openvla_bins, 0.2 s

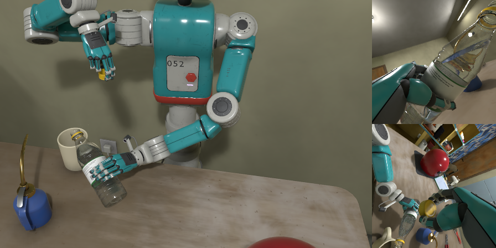R -180 -115 798, -2 77 64, 54 55 -64, 27, tips 10 11 82, 16 48 83, 4 47 83, -6 28 40, -14 26 36. L -212 122 876, -81 59 2, 20 25 95, 54, tips 11 4 82, 14 -61 84, 2 -60 83, -9 -60 81, -19 -60 72. Camera 739, 3 -77 -64

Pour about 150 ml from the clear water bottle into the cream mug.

128 128 128 128 128 128 49 128 128 128 128 128 128 128 128 128 128 128 128 128 128 128 128 128 128 128 128 128 159 128 128 128 128 128 128 128 128 128 128 128 128 128 128 128
